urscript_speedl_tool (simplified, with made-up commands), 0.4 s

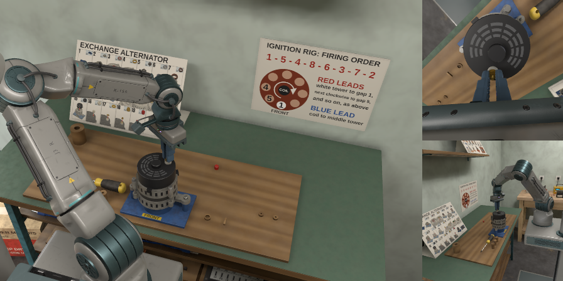R -83 875 905, 0 100 0, -65 0 76, 9. Base. Camera 1087, 3 67 74, 100 -4 0

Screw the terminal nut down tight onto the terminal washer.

speedl(in_tool([0.000, 0.000, 0.000, 0.00, 0.00, -0.01]), a=5)
rq_move(211)
set_base([0.000, 0.000, 0.000])
